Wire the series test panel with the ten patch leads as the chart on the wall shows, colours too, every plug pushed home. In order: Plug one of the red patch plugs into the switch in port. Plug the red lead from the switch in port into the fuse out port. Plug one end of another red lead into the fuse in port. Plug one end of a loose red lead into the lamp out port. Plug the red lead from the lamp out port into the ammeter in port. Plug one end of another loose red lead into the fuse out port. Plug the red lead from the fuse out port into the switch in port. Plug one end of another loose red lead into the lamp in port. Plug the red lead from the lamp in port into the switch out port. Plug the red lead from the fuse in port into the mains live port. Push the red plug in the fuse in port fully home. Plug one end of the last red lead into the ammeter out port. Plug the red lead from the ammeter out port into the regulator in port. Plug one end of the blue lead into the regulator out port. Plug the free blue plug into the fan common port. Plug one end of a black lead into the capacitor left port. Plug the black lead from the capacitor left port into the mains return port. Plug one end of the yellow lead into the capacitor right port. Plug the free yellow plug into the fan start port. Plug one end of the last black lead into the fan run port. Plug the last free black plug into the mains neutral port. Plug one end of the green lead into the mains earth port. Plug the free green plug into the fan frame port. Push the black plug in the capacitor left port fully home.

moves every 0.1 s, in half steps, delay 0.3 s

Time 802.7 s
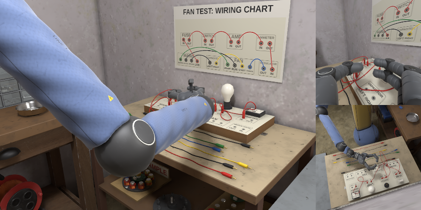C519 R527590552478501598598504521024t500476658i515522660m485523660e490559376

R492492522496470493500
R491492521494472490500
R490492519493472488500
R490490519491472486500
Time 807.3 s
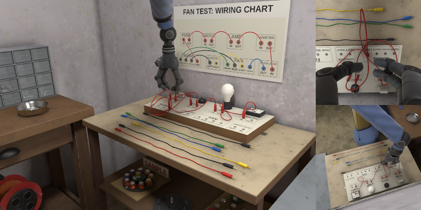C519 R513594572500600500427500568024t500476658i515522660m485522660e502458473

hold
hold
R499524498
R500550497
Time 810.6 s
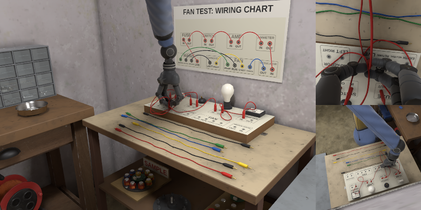C519 R513613571500600500425500566000t500489657i515516660m485500656e499471476

R497508500
R497506500
hold
hold
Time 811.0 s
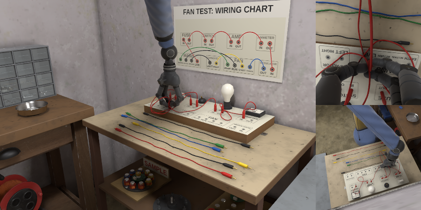C519 R513615571500600500425500566000t500490657i515516661m485499656e498473476

R496498501
R496492501
R496492501t500507495i500489494m500501499
Rt500493499i500501497m500516502
Rt500484502i500510498m500523503
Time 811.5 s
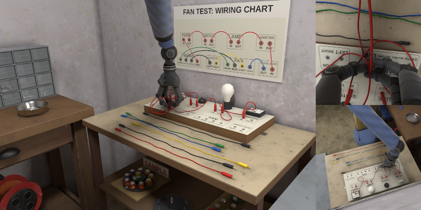C519 R513615571500600500425500566000t500490657i515516661m485499656e499473476

Rt500481503i500512499m500519503
Ri500512501m500516502
Rt500494501i500505501
Rt500499499
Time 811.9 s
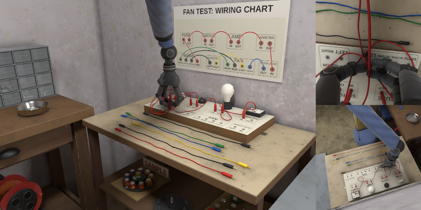C519 R513614571500600500425500566014t500480658i515519659m485515659e499472476

Rt500501499
Ri500499500
R497494500t500498500i500502500m500503500
R497486500t500498500
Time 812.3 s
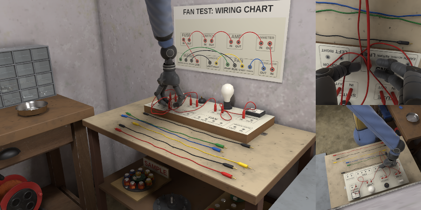C519 R513614571500600500425500566033t500471659i515527660m485526660e499472476

R496478498t500496500i500504500m500504500e495488507
R496470498m500503500
R497462500t500497500i500503500m500503500
R499458498t500496500i500504500m500504500
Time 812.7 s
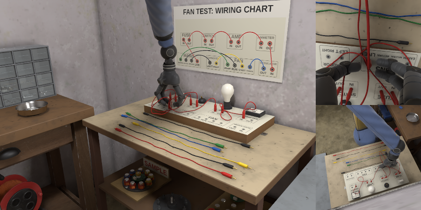C519 R513613571500600500425500566036t500470659i515529660m485529660e499470476

R499454498t500497500m500503500
R496448498t500496501i500504501m500503501
R494444500
R497444500
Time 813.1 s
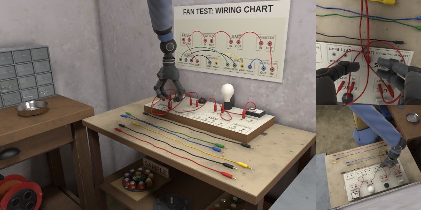C519 R513605571501600500425500566044t500466659i515533660m485533660e501464474

R496452498m500501501
R497466500
R497482500
hold
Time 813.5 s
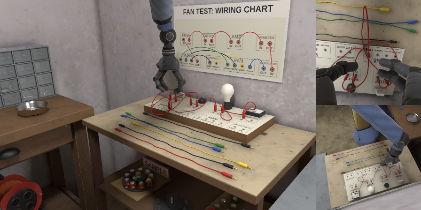C519 R513594571501600500425500566049t500463660i515535661m485535661e504457472

hold
hold
R497534500t500509499i500491499m500492499e486532517
R497570500t500513499i500488499m500488499e478554521
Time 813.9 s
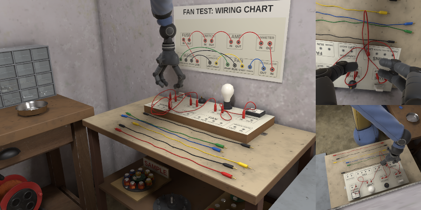C519 R513590571500600500425500566050t500463660i515535661m485535662e504456472

R497574500t500511499e478558521
R497554500t500505499e483546517
R496536498t500502500i500497500m500497500
R497526497t500501498i500497498m500497498
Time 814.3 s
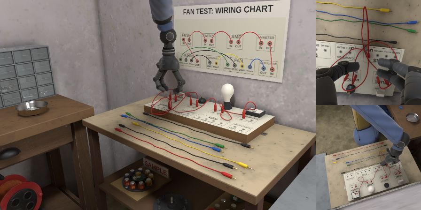C519 R513601571500600500425500566033t500472659i515527661m485528661e501463475

R497516497t500499500i500499500m500499500
R497508500t500501499i500496499m500496499
Rt500506498i500493498m500493498
Rt500502500i500499500m500499500
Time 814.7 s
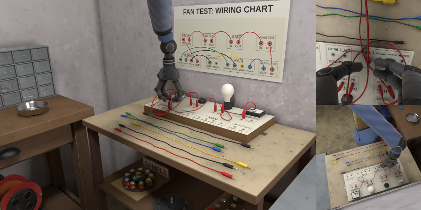C519 R513609571500600500425500566025t500475658i515523660m485523660e500468476

Rt500503501i500498501m500497501
Rt500502502i500497501m500497501
Rt500503501i500496501
Rt500504500i500495500m500495500
